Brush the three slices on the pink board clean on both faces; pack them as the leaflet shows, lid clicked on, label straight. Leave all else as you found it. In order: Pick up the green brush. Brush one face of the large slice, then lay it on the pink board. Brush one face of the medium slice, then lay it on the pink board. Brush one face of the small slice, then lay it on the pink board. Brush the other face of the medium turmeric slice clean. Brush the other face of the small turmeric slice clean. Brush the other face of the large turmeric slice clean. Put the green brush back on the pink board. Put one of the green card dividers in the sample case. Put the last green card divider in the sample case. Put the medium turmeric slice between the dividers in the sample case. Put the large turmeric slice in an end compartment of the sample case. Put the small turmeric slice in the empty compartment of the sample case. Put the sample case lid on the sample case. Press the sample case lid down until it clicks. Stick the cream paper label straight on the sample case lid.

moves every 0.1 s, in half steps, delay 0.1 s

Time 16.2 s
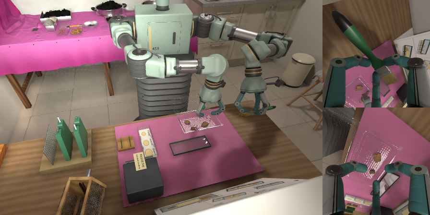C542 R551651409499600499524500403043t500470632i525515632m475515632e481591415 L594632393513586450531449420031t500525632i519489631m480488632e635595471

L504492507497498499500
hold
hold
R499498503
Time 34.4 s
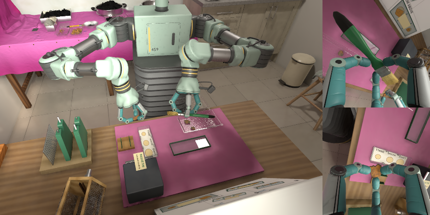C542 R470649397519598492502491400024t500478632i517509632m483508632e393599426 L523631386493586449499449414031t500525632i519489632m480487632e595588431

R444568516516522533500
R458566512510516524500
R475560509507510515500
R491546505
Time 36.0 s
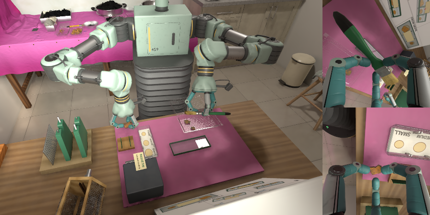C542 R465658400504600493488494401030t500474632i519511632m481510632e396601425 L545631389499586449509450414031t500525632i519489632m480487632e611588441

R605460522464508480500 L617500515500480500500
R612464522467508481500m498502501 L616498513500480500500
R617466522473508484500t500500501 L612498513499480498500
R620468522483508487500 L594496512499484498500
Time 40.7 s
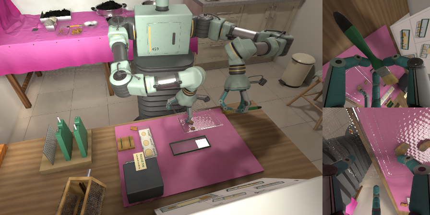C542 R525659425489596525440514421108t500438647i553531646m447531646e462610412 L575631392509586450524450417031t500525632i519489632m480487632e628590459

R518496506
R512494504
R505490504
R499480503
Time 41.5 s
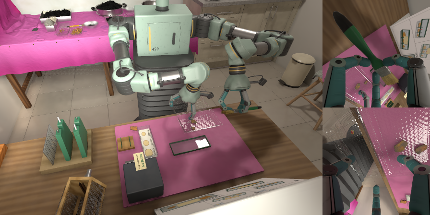C542 R528653426489596525440514421108t500438647i554531646m447531646e464605411 L575631392509586450524450417031t500525632i519489632m480487632e628590459

R499478503
hold
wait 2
R500492500t500506500i496498500m504497500
R501486497497502499500t500514500i489494500m511494500
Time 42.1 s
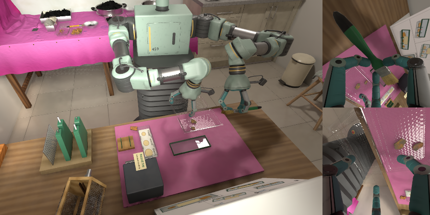C542 R528650426489596525440514421108t500438647i553531646m447531646e465603411 L575631392509586450524450417031t500525632i519489632m480487632e628590459

R505484492494504499500m511494500e506498501
R510488489489506497500t500508500i489494500m511494500e508500502
R514494484488508496500t500503500i489494496m510494496e508502502
R516498483486508497500t500502500i490494493m510494493
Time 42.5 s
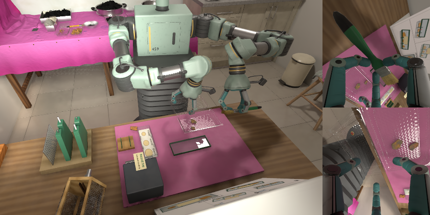C542 R529648424490597522438512422081t500451647i542524646m458525646e466603411 L575631392509586450524449417031t500525632i519489632m480487632e628590459

R518502480485510495500t500505499i489494489m510494489
R518506480483508496500t500510493i489494489m511493489
R518510480483510496500t500512490i490494493m510494493
R518510480485508495500t500513487i495497496m505497496
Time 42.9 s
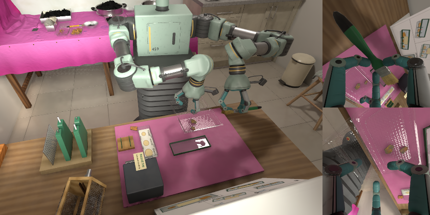C542 R533649420494599514434506425055t500459643i528516635m472516635e467602412 L575631392509586450524450417031t500525632i519489632m480487632e628590459

R518510480485510495500t500511492
R516510481487508494500t500508495i497498499m503498499
R513510483487508494500t500505499
R510510486490506495500t500500502i498499499m501499499
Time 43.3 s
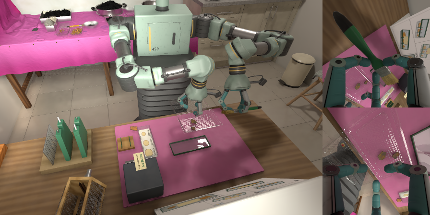C542 R537652416497600506430502428039t500472633i524514632m476514632e469604412 L575631392509586450524450417031t500525632i519489632m480487632e628590459

R510506489491506496500t500496503i496497498m504498498e503498501
R507504493493504497500t500498499i500500501m501500500e504490500
Rt500504498i500500501e504492500
Rt500505498
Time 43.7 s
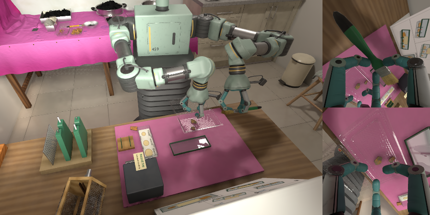C542 R539653414500600501428500431036t500470634i521512632m479512631e469603412 L575631392509586450524450417031t500525632i519489632m480487632e628590459

hold
hold
R497520499t500498500i502501500m498501501
R499542498497500499500
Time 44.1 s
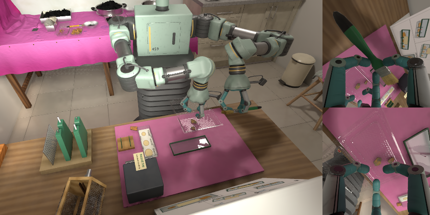C542 R539653413500600500428500431034t500475633i522512633m479513632e469603412 L575631392509586450524450417031t500525632i519489632m480487632e628590459

R499556498
R500552500
R500540500e500518504
R498532501e501508502
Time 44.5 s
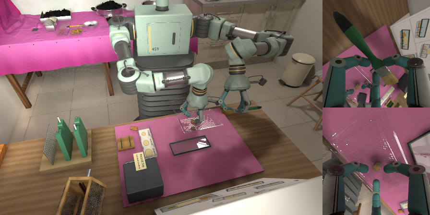C542 R539663413500600499428500431038t500473633i523513633m477514633e469609413 L575631392509586450524450417031t500525632i519489632m480487632e628590459

R498524501
R497522502
R498514501
hold
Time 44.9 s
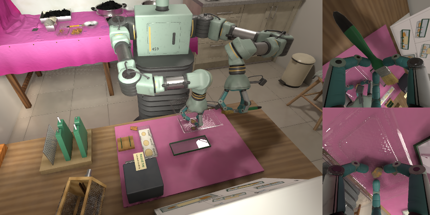C542 R539667413500600499428500431038t500473633i523513633m477514633e469610413 L575631392509586450524450417031t500525632i519489632m480487632e628590459

Rm499500500
hold
Ri501501500
Rt500505500i497498500m503498500
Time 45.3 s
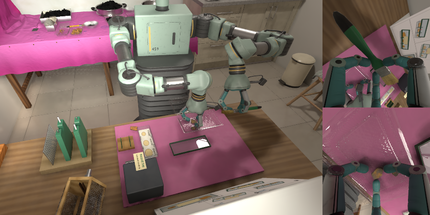C542 R539668413500600499428500431038t500473632i523513632m477514632e469610413 L575631392509586450524449417031t500525632i519489632m480487632e628590459

Ri496498501
R497500502
Rt500503501i496498501m503498501
Ri496498501m503498501
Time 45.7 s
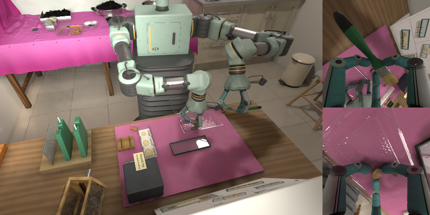C542 R539668413500600499428500431029t500478632i519511632m480512632e469610413 L575631392509586450524450417031t500525632i519489632m480487632e628590459

Rt500502500i496498500m504498500
Rt500503500i496497500m504498500
Rt500504500i496497500m504498500
Ri496498500m504498500
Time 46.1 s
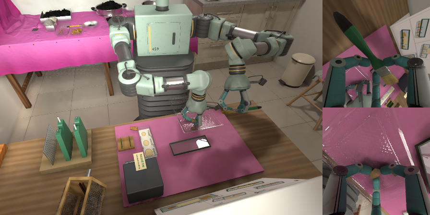C542 R539668413500600499428500431021t500481632i515509632m484510632e469610413 L575631392509586450524450417031t500525632i519489632m480487632e628590459

Rt500499500i499500500m501499500
Rt500501498i497498497m503498497
Rt500502498i496498497m504497497
R498498501m503498498 L498496501
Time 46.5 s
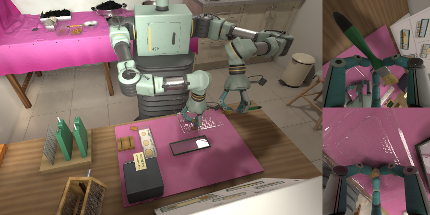C542 R539668413500600499428500431020t500480632i514508632m485509632e469610413 L575631392509586450524450417031t500525632i519489632m480487632e628590459

R499480503 L504492495
R497460502 L512488488
R489436497497492495500 L520482478
R479424492495484489500 L523478472
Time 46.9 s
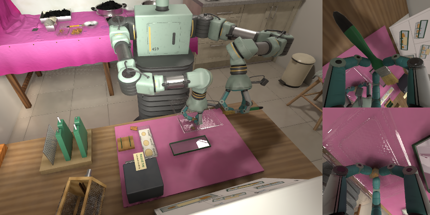C542 R539663413501600499429500430019t500481632i513507631m485509632e468607413 L577630390509586450524450417031t500525632i519489632m480487632e628589459

R469424484492472484500t500503499m504497498 L515474463500504500500
R462436481488468481500e431480486 L501474460500506500500
R460448480487464480500 L476480465500508500500
R459454479485464479500 L456486475500510500500
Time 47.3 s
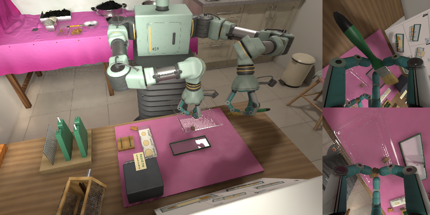C542 R534651409512599494442502418018t500481632i513507631m485509632e457602410 L579626383507586450522450416031t500525632i519489632m480487632e627588457

R459456479483462480500 L440492487500512500500
R459456479481464481500t500503498m504496497 L436496495500512500500
R460456480481464481500 L434498500500510500500
R461458479480464482500 L434500503500510500500
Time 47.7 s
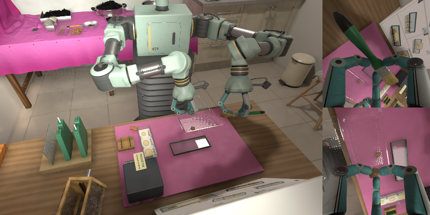C542 R527644405526596488462499408018t500481632i513507631m485509632e443600409 L568626381504587450516450415031t500525632i519489632m480487632e622587451

R461460479480464482500 L433502506500508500500
R459462479477466481500 L433504506500510500500
R459462479477466481500 L434504508498508501500
R459464479475468482500i498499500m503495497 L434504508498510501500
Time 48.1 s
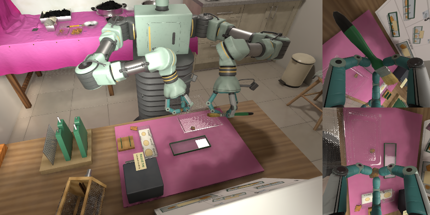C542 R521637400540590482482489402018t500481632i513507631m485509632e429599411 L557627382501587450512450414031t500525632i519489632m480487632e616587445

R461464479474468485500 L435504509500508500500
R461462479472468485500 L434504510500510500500
R461462479470468486500e435512524 L436504511500508500500
R460464480470470486500 L436504511500508500500
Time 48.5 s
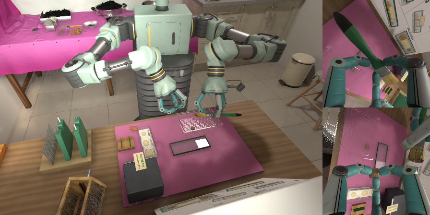C542 R515631396552582477499474403018t500481632i513507632m485509632e416600414 L545628383498586450507450414031t500525632i519489632m480487632e610588440

R459466479468472487500 L436506511500508500500
R460466478468472487500 L436506511500510500500
R461464479468472487500 L437506513500508500500
R464466480468474487500 L438506515500508500500
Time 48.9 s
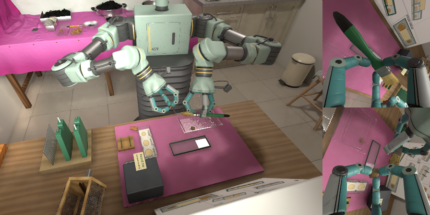C542 R508625392563573473513456411018t500481632i513507632m485509632e405602419 L534630384496586450503450413031t500525632i519489632m480487632e603588435

R469470484470478490500t500504498i500499500 L445506513498508501500
R475476487476484491500 L451504512498508501500
R486486492485490495500 L463504509
L472502508500504500500
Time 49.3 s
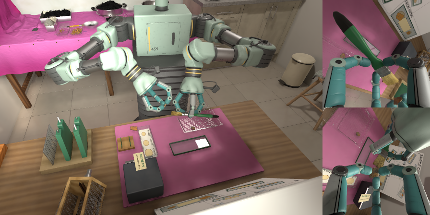C542 R503620389570565469519442421018t500481632i513507632m485509632e398604424 L525631386493586450499450414031t500525632i519489632m480487632e596588432

L484500505
hold
R502496503
hold
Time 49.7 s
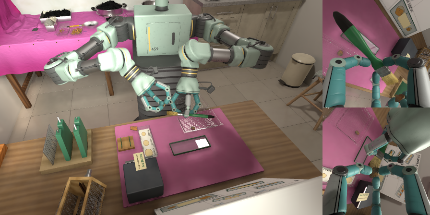C542 R503620388570564469519441421018t500481632i513507632m485508632e397604424 L523631386493586450498450414031t500525632i519489632m480487632e595589431

hold
hold
R502498503
R505498504 L504498502
hold
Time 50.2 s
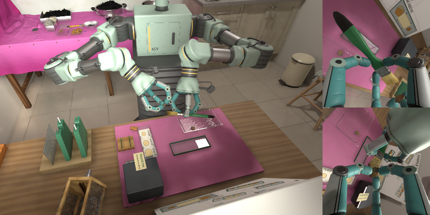C542 R503620389570564469519441421018t500481632i513507632m485508632e397604424 L523631386493586450498450414031t500525632i519489632m480487632e595589431

Ri499500500m502497498
Rt500503498m502498499
hold
hold
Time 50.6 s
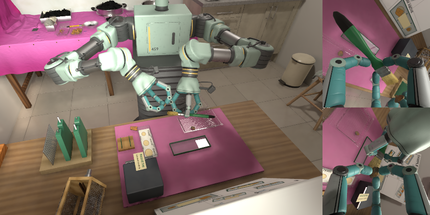C542 R504620389570564469519441421018t500482632i513507633m485508632e398604424 L523631386493586450498450414031t500525632i519489632m480487632e595589431

L486482511
L471468518
L465464519
L474472516
